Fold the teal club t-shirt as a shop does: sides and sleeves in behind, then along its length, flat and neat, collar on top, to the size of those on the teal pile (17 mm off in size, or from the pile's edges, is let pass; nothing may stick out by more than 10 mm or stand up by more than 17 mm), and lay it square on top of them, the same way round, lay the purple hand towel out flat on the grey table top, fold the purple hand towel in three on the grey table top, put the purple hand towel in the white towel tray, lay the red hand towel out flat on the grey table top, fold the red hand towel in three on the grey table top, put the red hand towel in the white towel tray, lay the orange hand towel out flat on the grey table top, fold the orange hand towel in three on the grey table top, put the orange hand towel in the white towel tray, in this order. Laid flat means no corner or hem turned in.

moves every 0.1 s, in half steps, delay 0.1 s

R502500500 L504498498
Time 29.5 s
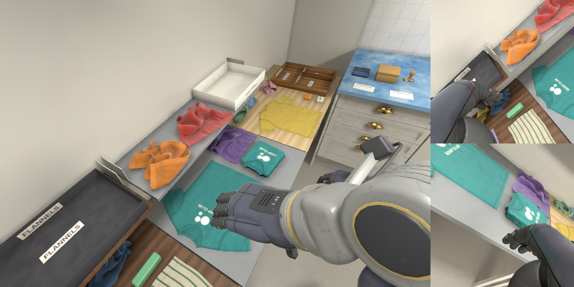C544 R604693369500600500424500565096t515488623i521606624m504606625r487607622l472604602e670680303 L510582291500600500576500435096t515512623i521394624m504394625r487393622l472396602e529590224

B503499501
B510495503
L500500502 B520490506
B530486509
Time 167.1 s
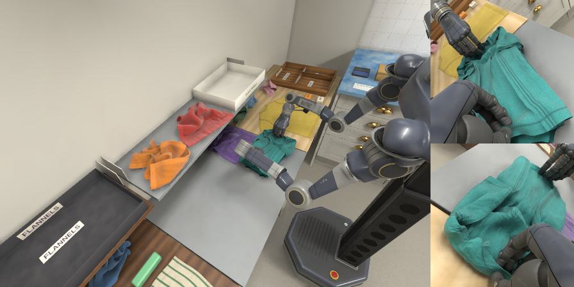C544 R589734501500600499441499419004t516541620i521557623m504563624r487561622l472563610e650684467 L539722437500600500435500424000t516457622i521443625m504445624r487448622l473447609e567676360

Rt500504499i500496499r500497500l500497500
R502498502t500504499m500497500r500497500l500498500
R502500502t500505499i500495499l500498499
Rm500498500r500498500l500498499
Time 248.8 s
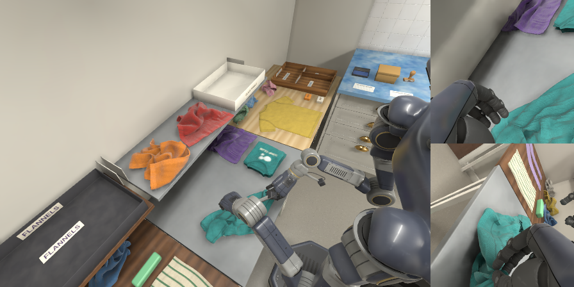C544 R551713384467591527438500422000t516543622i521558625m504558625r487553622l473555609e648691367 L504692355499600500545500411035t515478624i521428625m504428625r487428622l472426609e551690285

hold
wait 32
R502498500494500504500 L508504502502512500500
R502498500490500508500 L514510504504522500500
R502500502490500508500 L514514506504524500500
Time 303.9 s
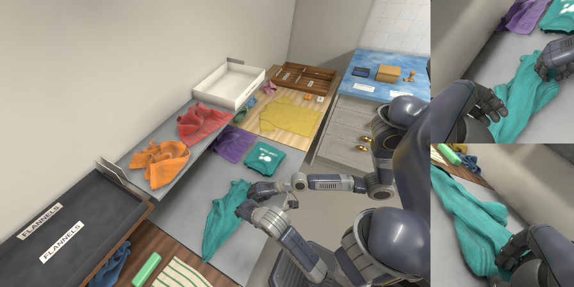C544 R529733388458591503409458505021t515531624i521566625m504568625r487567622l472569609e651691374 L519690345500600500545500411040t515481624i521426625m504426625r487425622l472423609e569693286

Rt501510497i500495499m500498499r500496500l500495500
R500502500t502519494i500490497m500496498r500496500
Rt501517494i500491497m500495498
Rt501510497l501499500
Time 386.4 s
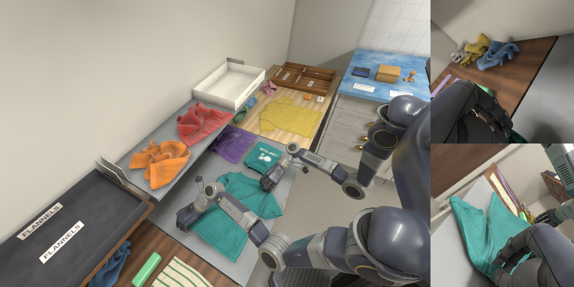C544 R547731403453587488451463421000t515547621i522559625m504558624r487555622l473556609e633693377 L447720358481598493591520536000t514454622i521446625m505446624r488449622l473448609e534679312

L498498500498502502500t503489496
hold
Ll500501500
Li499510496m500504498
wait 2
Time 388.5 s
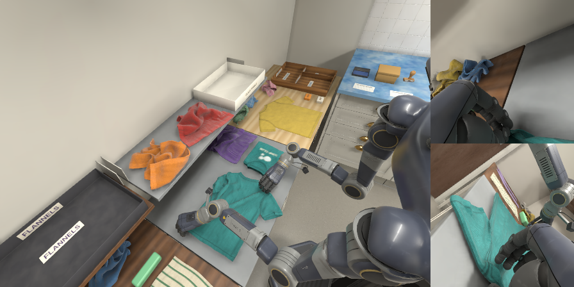C544 R548731403453588489450464421028t515525624i521568625m504569625r487569621l472571609e633693377 L447730357476597500597524501000t513454622i521447625m504445624r488450622l473449609e541685301

R506466500508506494500t500497500i500503500m500503500r500503500l500503500 L504508498500516502500
R508456500508506494500t500497500i500502500l500502500 L502508498500514502500
R510446500508506494500m500502500r500502500 L502508498500514502500
R510446502508506494500i500501500l500501500 L502508498500514502500
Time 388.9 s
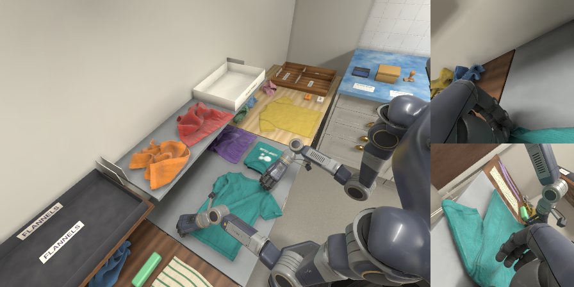C544 R549722404457590497445471421035t515522624i521572625m504572625r487572621l472574609e635693375 L447732357475597503596525490000t513454622i521449624m504445624r488450622l473449609e543687298

R506466502
L502500500500504500500
hold
hold
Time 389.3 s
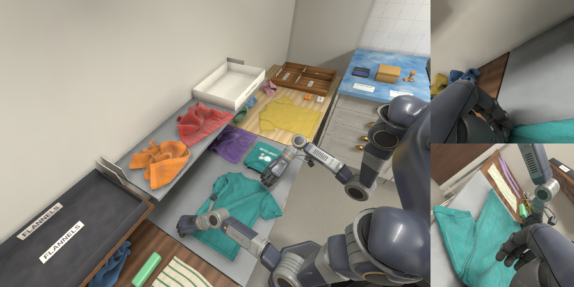C544 R550718405459591499444474421036t515521624i521572625m504572625r487573621l472575609e635693375 L447732357475597504596526485000t513453622i521449624m504445624r488450622l473449609e544687297

L502498498
hold
hold
R500498498
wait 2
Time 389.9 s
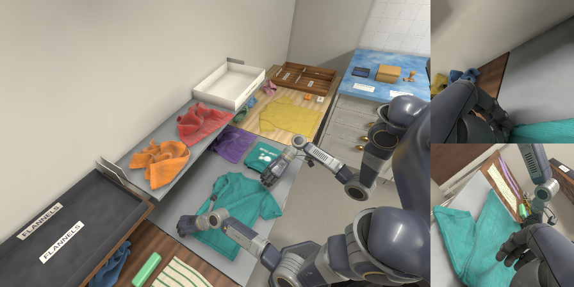C544 R549718404458591499444474421036t515521624i521572625m504572625r487573621l472575609e635693375 L447732357475597504596526485000t513453622i521449624m504445624r488450622l473449609e544687297

hold
R472496502500504498500
R442494506500508496500
R430492508500508494500
R430492506500510494500
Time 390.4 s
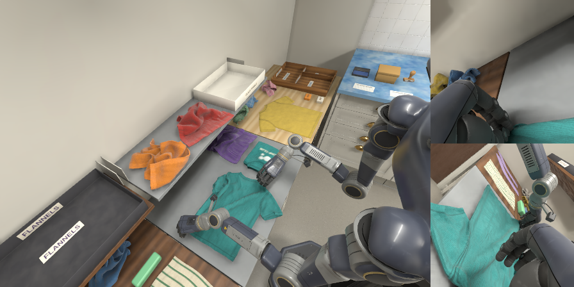C544 R541717405461592501441475424036t515521624i521572625m504572625r487573621l472575609e629693381 L448732357475597504596526485000t513453622i521449624m504445624r488450622l473449609e544687297

R432490504500510496500
R434490506500510496500
R432490506498510496500
R432492506498508496500
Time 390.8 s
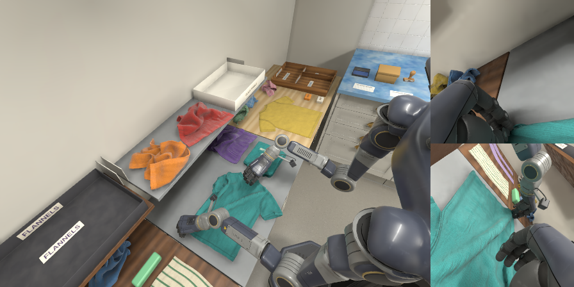C544 R526716407465594503434478428036t515521624i521572625m504572625r487573621l472575609e620692389 L447732357475597504596526485000t513453622i521449624m504445624r488450622l473449609e544687297

R432492506500508496500
R432492506500510496500
R432490506500510498500
R432490506500510498500
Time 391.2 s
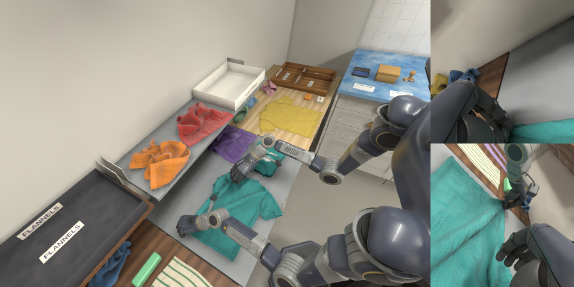C544 R510714408469595504428480433036t515521624i521572625m504572625r487573621l472575609e608688396 L447732357475597504596526485000t513453622i521449624m504445624r488450622l473449609e544687297

R432490506498510496500
R432492506498510496500
R434492506500508496500
R438490506500508496500
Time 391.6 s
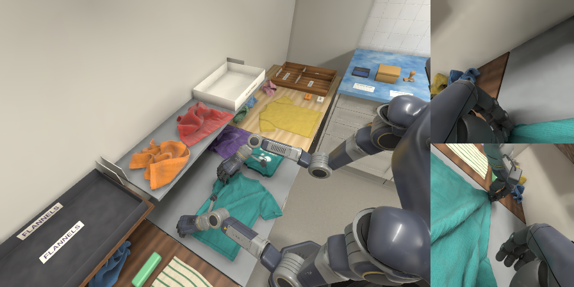C544 R495713410473596505423482439036t515521624i521572625m504572625r487573621l472575609e596681400 L447732357475597504596526485000t513453622i521449624m504445624r488450622l473449609e544687297

R462492504
hold
hold
hold
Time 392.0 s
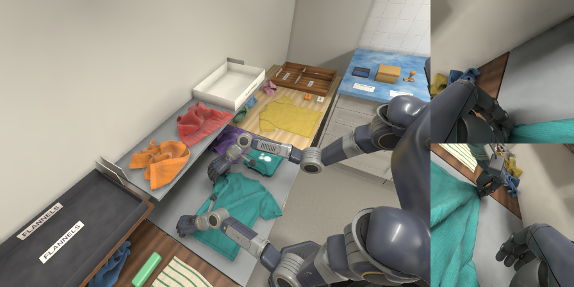C544 R487712411475597506421483441036t515521624i521572625m504572625r487573621l472575609e591678401 L447732357475597504596526485000t513453622i521449624m504445624r488450622l473449609e544687297

hold
hold
hold
L502496500
Re496504504 Le494506500
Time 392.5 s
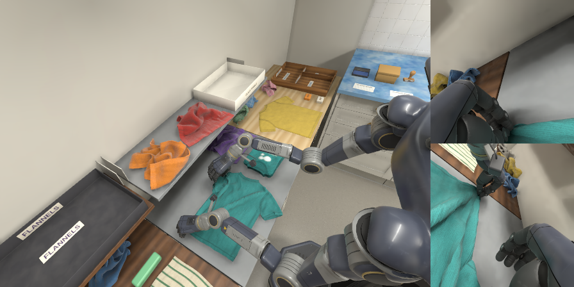C544 R488712411474596506421483441036t515521624i521572625m504572625r487573621l472575609e591678401 L447732357475597504596526485000t513453622i521449624m504445624r488450622l473449609e544687297

Re496512504 Le494514498
R502496500e494520504 Le494522500
Re492522506 Le494528502
Re492526506 Le494532502
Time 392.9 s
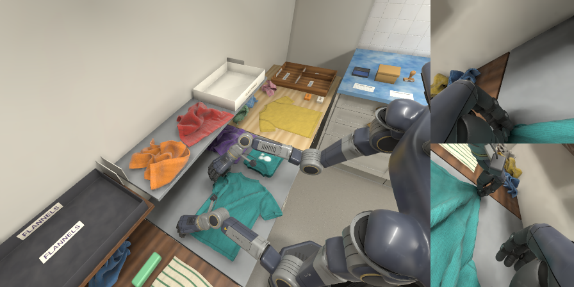C544 R488712411474596506421483441036t515521624i521572625m504572625r487573621l472575609e591682402 L448732357475597504596526485000t513453622i521449624m504445624r488450622l473449609e544692297

Re490528506 Le492534502
Re490530506 Le492536502
Re490528506 Le490534502
R502498498e490526506 Le490532502
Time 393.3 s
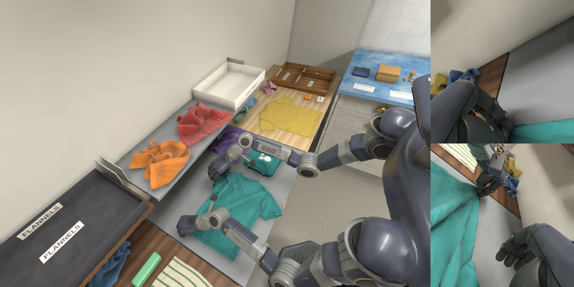C544 R488712411474596506421483441036t515521624i521572625m504572625r487573621l472575609e589689403 L448732357475597504596526485000t513453622i521449624m504445624r488450622l473449609e543700297

Re490522506 Le490528502
R502500500e492518506 Le492522502
Re494514504 Le492516502
L502500500
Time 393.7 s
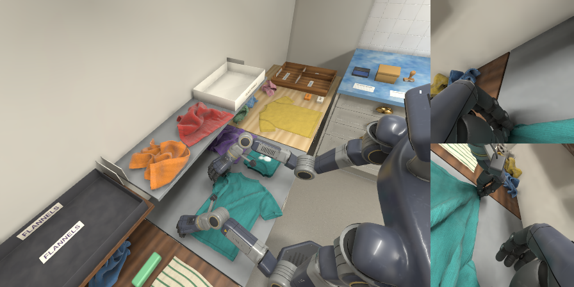C544 R488712411474596506421483441036t515521624i521572625m504572625r487573621l472575609e588694404 L447732357475597504596526485000t513453622i521449624m504445624r488450622l473449609e541705297

hold
hold
hold
R494504490498514498500
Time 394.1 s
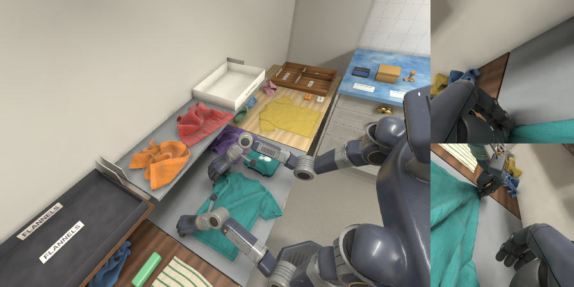C544 R488712411474596506421483441036t515521624i521572625m504572625r487573621l472575609e588694404 L447732357475597504596526485000t513453622i521449624m504445624r488450622l473449609e541706297

R488508484494526496500
R486512480494530496500
R486512482494530496500
R486514482492530496500
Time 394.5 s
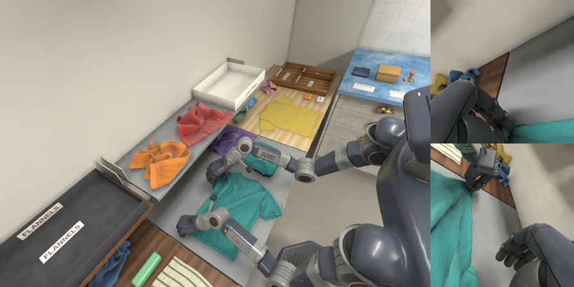C544 R484714407479598507410483460036t515521624i521572625m504572625r487573621l472575609e588695400 L447732357475597504596526485000t513453622i521449624m504445624r488450622l473449609e541706297

R486514486492530496500
R488516486494530496500
R490516486494530496500
R492518488494530496500
